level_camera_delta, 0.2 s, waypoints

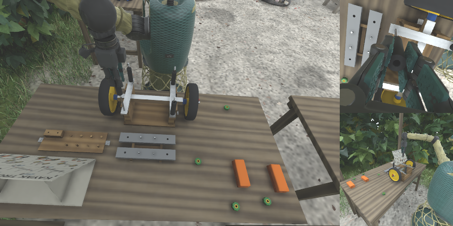R -168 433 445, -1 100 1, 3 -1 100, 19. Base. Camera 768, 6 82 57, 100 -8 0

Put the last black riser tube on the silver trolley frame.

R500530500499500498491 B500500500
